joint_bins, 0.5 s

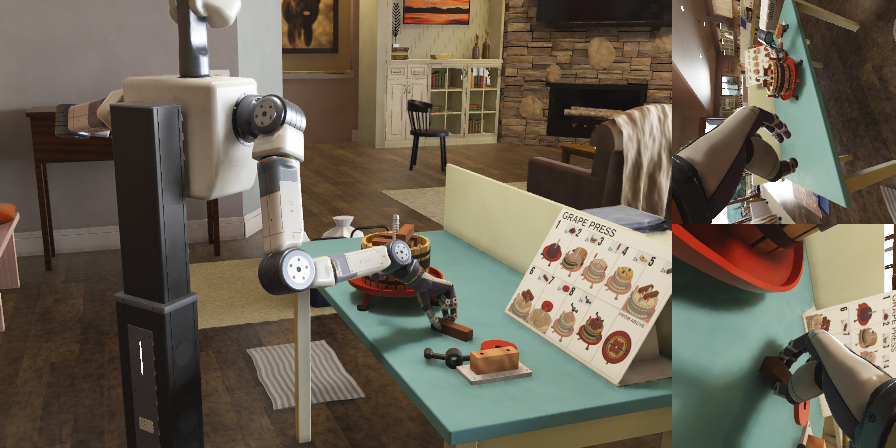R joints -22 14 22 104 -9 -51 0, 346 -529 24, -14 -48 -87, 96 -28 0, 24, tips 15 26 124, 24 65 126, 6 66 125, -10 40 66, -21 39 59. L joints 40 79 -53 119 112 -40 -100, 473 243 281, 60 -18 -78, 26 96 -2, 32, tips 15 -23 125, 23 -70 125, 7 -71 126, -10 -40 66, -22 -39 60. Torso joints 818. Base. Camera -1220 -1177 714, 82 51 -25, 53 -85 0

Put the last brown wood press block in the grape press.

125 132 131 144 136 113 124 22 128 136 125 127 124 126 127 124 126 128 128 125 129 128 126 128 128 128 128 128 128 128 85 128 128 128 128 128 128 128 128 128 128 128 128 128 128 128 128 128 128 128
